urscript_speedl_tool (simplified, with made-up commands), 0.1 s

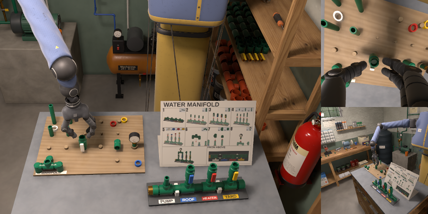R -296 1162 1071, 7 100 2, 97 -7 21, 40, tips 0 -32 176, 15 30 178, -15 31 178. Base. Camera 2092, 3 68 73, 100 -5 0

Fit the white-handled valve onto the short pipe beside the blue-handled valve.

speedl(in_tool([-0.001, -0.009, 0.061, 0.00, 0.00, 0.00]), a=5)
rq_move(201)
set_thumb([0.000, 0.014, 0.000])
set_index([0.000, -0.014, 0.000])
set_middle([0.000, -0.014, 0.000])
set_base([0.000, 0.000, 0.00])
